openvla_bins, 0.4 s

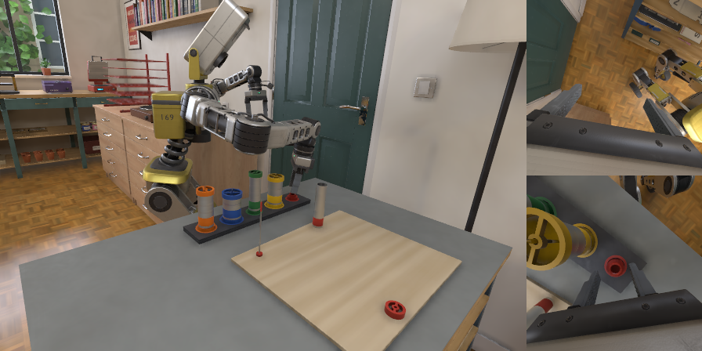R 105 38 1029, -21 92 32, -1 -33 94, 52. L -27 -301 1490, 9 97 21, -65 22 -72, 110. Base. Camera 427, 4 -95 -32

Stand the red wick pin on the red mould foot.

124 99 103 126 130 123 121 128 128 128 128 128 128 255 128 128 128
